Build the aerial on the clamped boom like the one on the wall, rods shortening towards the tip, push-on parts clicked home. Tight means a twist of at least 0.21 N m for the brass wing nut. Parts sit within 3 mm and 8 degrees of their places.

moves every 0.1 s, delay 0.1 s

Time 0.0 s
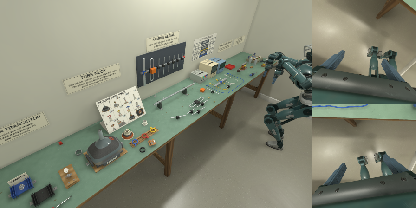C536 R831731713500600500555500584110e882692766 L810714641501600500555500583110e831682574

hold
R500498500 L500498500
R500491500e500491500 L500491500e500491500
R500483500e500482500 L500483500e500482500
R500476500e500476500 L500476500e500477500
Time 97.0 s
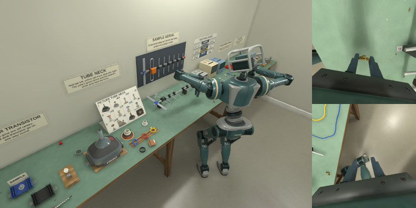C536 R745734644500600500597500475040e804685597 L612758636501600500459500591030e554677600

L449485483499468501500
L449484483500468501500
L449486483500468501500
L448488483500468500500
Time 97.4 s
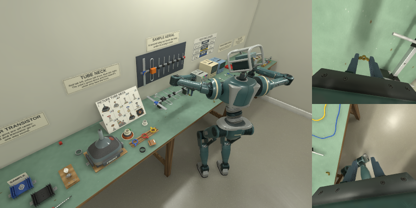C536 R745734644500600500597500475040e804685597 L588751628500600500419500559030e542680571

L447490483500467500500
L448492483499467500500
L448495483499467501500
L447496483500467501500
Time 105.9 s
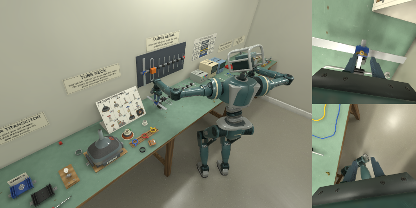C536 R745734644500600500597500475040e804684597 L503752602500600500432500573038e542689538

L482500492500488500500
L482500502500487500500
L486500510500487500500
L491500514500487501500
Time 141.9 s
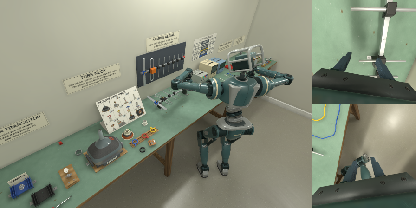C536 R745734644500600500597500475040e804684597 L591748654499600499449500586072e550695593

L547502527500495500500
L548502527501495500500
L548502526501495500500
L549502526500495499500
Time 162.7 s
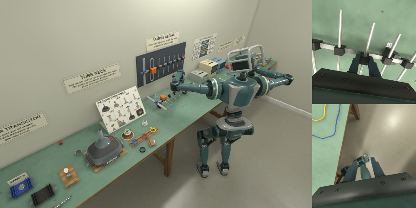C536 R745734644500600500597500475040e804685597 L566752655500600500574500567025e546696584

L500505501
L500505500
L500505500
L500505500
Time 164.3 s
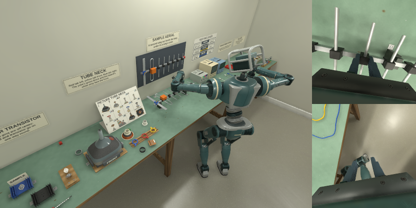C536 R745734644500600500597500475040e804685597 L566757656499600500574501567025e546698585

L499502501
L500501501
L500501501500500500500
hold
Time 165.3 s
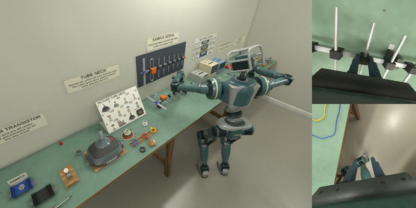C536 R745734644500600500597500475040e804685597 L566757656500600499574501567025e546698584

hold
L500500500500500500500
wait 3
L500500500500500500515
hold
hold
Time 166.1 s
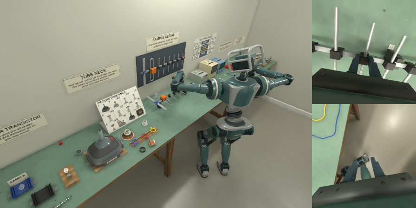C536 R745734644500600500597500475040e804685597 L566757656500600499574501567035e546698584

hold
L500496500
L500485500501500499500
L495474498502498499500
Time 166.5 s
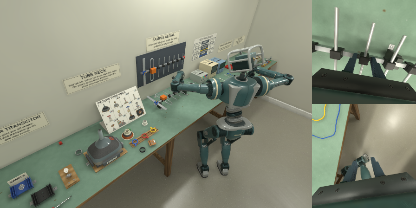C536 R745734644500600500597500475040e804685597 L566756656500600499574501567040e546698585

L485468495501495500500
L474467491500492500500
L465469489500490500500
L459472487500488500500
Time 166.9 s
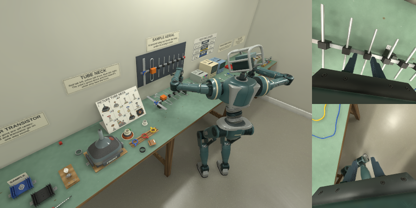C536 R745734644500600500597500475040e804685597 L560744654500600501570499572040e544694581

L457472486500487500500
L456472486500487500500
L456472486500488500500
L459474486500488500500
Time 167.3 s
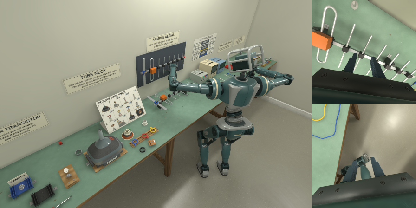C536 R745734644500600500597500475040e804685597 L540731647501600501554499584040e542689573

L463476487500489500500
L469479490500491501500
L477485493499494501500
L486491496499496500500
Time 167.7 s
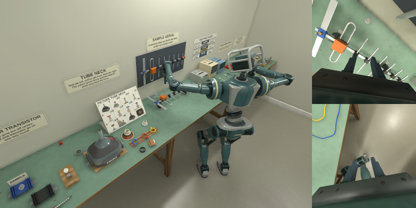C536 R745734644500600500597500475040e804685597 L526721643500600501541499591040e541687572

L493496498500498500500
hold
hold
hold
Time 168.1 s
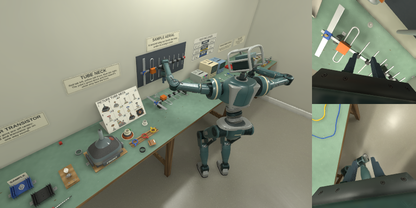C536 R745734644500600500597500475040e804685597 L523719642500600501539499592040e541686572

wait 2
B499501500
B497502499
B495504498
B492507497
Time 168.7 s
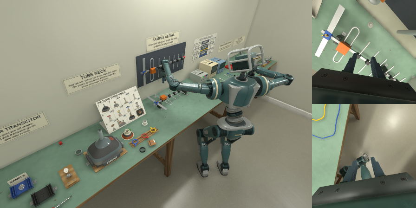C536 R744734643500600500597500475040e803685596 L523720641500600501539499592040e541686571

B489509497
B487511496
B485513495
B482515494
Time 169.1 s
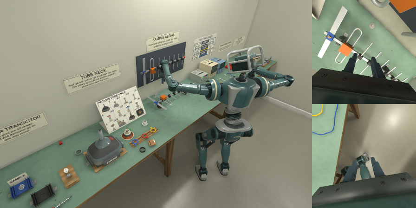C536 R742734638500600500597500474040e801685591 L521720638500600501540499592040e538686569

B479517494
B477519493
B475521492
B473523491
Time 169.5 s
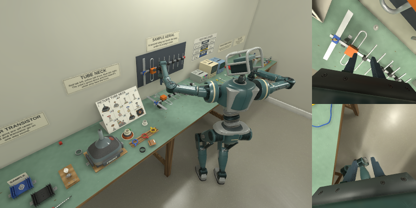C536 R738734628500600500596500472040e796685579 L517720632500600501541499591040e533686562

B471525491
B469527491
B467528490
B465529489
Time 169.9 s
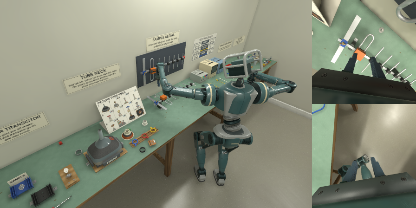C536 R731734614500600500595500470040e788685563 L510720623500600501544499590040e525686553

B463531488
B462533488
B460534487
B459535487
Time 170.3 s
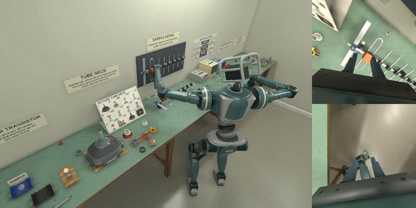C536 R722734595500600500594500467040e777685543 L502720612500600501547499588040e514686541

B456537486
B456538486
B454539486
B454539486
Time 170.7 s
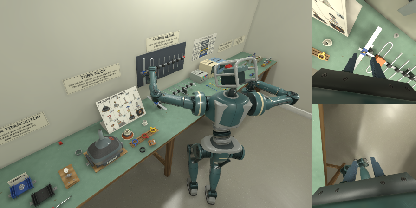C536 R711734574500600500593500463040e764685519 L491720599500600501550499586040e500686528

B453540485
B452541485
B451542485
B450543484
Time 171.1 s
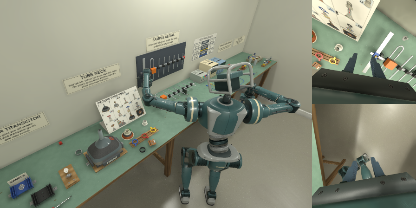C536 R698734551500600500591500459040e748685494 L479720586500600501554499584040e485686514

B450543484
B450543484
B450542484
B449543484
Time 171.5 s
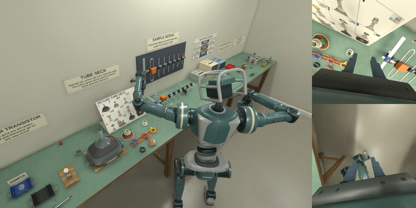C536 R682734527500600500589500455040e730685468 L465720572500600501558499582040e468686500

B449543484
B449544484
B450543484
B450543485
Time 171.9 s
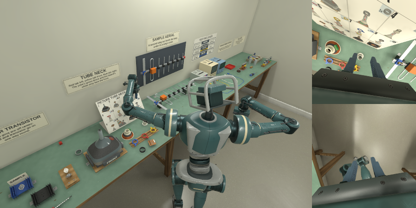C536 R663734501500600500587500450040e705685436 L449720557500600501562499579040e446686484

B451542485
B452541485
B452541484
B453540485
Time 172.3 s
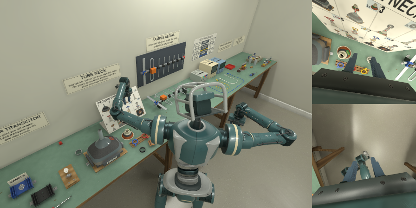C536 R646734479500600500584500446040e685685413 L435720545500600501565499576040e428686472

B455539486
B456538486
B457537486
B458535487
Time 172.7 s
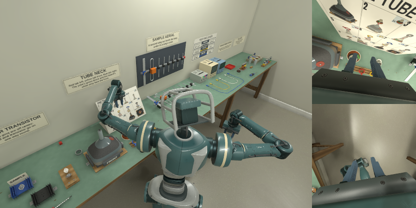C536 R629734459500600500582500443040e666685392 L421720534500600501568499573040e412686462

B459534488
B461533488
B463531488
B464530488
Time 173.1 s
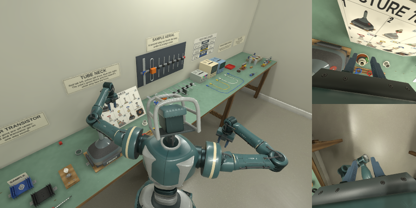C536 R616734445500600500580500440040e652685379 L410720526501600501571499571040e400686455

B467528489
B469527490
B470525491
B472523492
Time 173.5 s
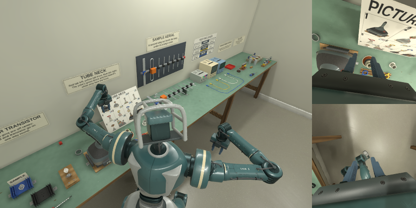C536 R602734431500600500578500438040e637685364 L399720519501600501573499568040e387686448

B474522492
B477520493
B479518493
B482515494
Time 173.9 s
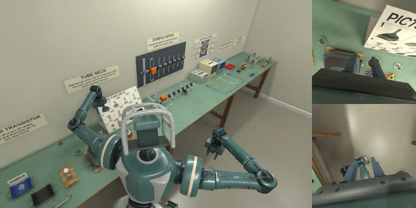C536 R590734420500600500577500436040e622685351 L389720513501600501575499566040e375686442

B484513495
B487511496
B489510497
B491508497
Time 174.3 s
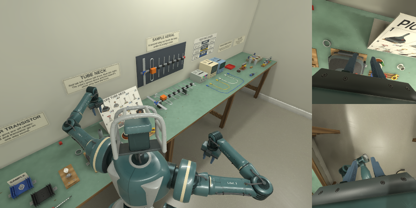C536 R584734415500600500576500435040e616685346 L385720510501600501576499565040e370686440

B493505498
B496503499
hold
hold
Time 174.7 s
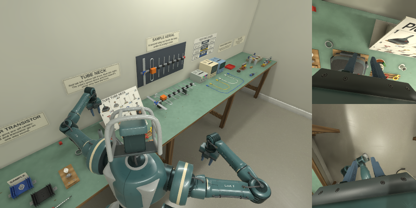C536 R581734412500600500575500434040e613685343 L382720509501600501576499565040e367686439

hold
hold
hold
L491506497501500502500
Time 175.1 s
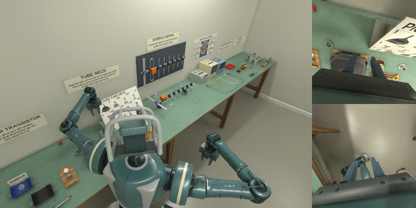C536 R581734412500600500575500434040e613685344 L382720509501600501576499565040e367686439

L480512493503500504500
L468519489505500505500
L461524487507500506500
L456527485508500506500
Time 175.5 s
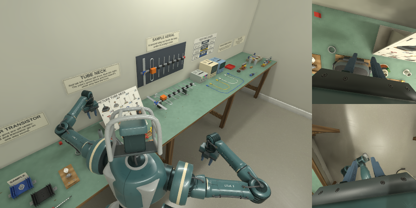C536 R581734412500600500575500434040e613685344 L371727505494600507576500565040e361687429

L454529484508500507500
L452529483509500507500
L453529484509500507500
L453528484508500507500
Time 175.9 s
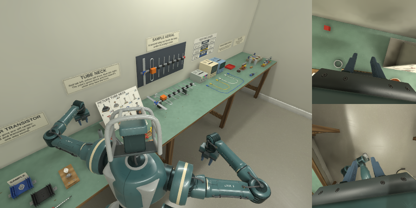C536 R581734412500600500575500434040e613685344 L353737499485597518576500565040e355685417

L454528484508500507500
L453528483509500507500e494494474
L453528483509500507500
L453528484509500508500
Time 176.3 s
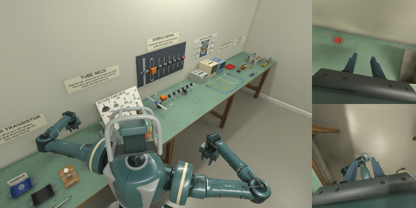C536 R581734412500600500575500434040e613684344 L331751491474592531576500565040e351680402

L454527484508500508500
L458525485508500507500
L463522487508500506500
L470517490506500504500
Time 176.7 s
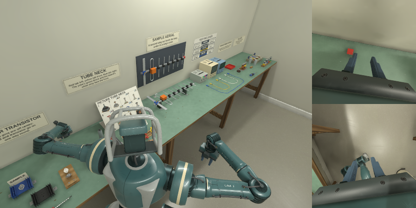C536 R581734412500600500575500434040e613684344 L316760485466585540576500565040e351679399

L480511494504500503500
L490506497
hold
hold
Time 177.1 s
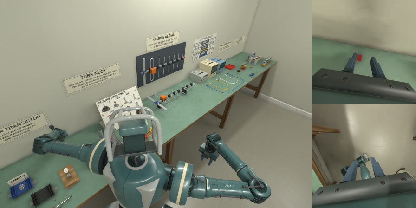C536 R581734412500600500575500434040e613684344 L308765483463582544576500564040e351679400

hold
hold
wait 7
L493504497500499500500
L488509495
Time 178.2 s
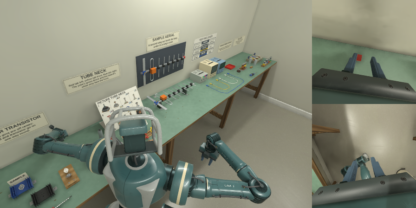C536 R581734412500600500575500434040e613684344 L307765482463582544576500565040e351679400

L489516496500499500500
L495520498
L499520499
L500517499
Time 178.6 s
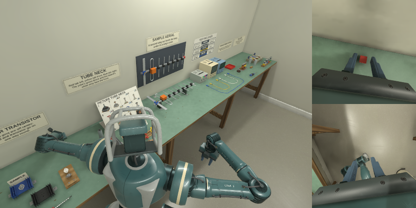C536 R581734412500600500575500434040e613684344 L305771481463582543576500566040e351681403

L499510500
hold
hold
L501500500500500500472
hold
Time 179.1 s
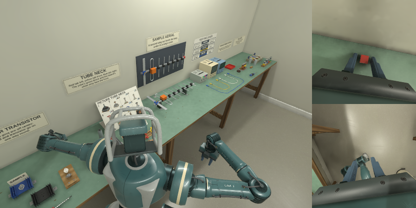C536 R581734412500600500575500434040e613684344 L304775481463582543576500566040e352682406

L500500500
hold
hold
hold
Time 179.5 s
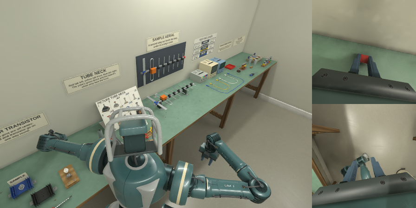C536 R581734412500600500575500434040e613684344 L304775481463582544576500566021e352682406

hold
hold
L503492500499495500500
L508484501498487499500
L515481503497475497500e499502497
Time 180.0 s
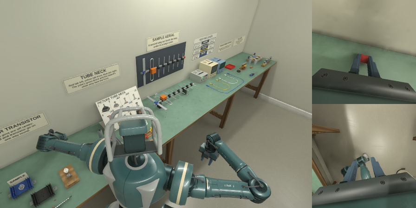C536 R581734412500600500575500434040e613684344 L306772481459583539570500572021e352681405

L522482505497465496500
L527482506498458495500
L529482504498454494500
L531482504498453494500
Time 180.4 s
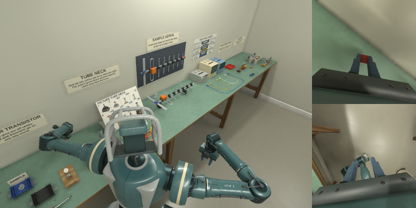C536 R581734412500600500575500434040e613684344 L315765483451586515529500596021e352684408

L533481505499453493500
L534481506501453493500
L535481505502453494500
L535481506502453494500
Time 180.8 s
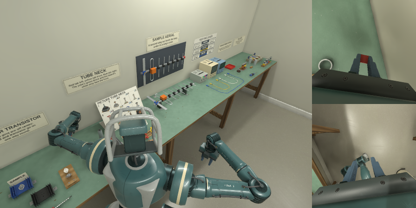C536 R581734412500600500575500434040e613684344 L330756486463591482454499589021e358688424

L535481507503453495500
L535481509504453496500
L535481510505453497500
L535481511506453497500
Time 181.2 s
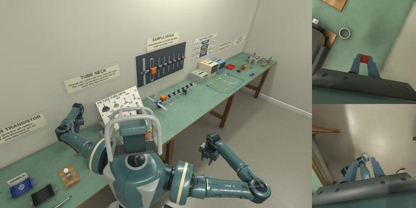C536 R581734412500600500575500434040e613684344 L343749489482594470413499549021e362690431

L535481513507453498500
L533481515506454499500
L532481516506453500500
L530481519506453502500e500494502
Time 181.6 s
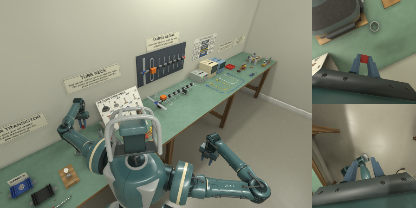C536 R581734412500600500575500434040e613684344 L357741495504597474401500484021e364689435

L528480521506453503500e500493502
L527480523505453503500
L526481524504453504500
L525481524504453505500
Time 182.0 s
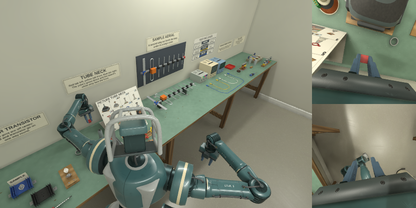C536 R581734412500600500575500434040e613685344 L370732505512599490440499420021e366687437

L524481523503453505500
L523480523502453506500
L523480523500454506500
L521482521500457506500
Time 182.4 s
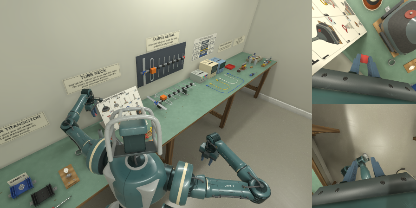C536 R581734412500600500575500434040e613685344 L379725514507600499494500400021e369686440

L519484518499461505500
L514488514499470503500
L510492509499480502500
L504496504499490501500
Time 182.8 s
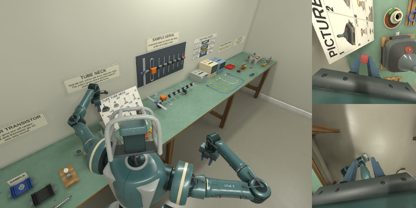C536 R581734412500600500575500434040e613685344 L386719521501600500543500410021e377683448

L501499501500496501500
hold
hold
hold
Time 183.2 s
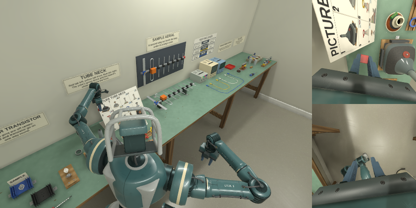C536 R581734412500600500575500434040e613685344 L387718521499600500548500412021e378683450

B502499500
B505496500
B509493501
B512491502
B515488502
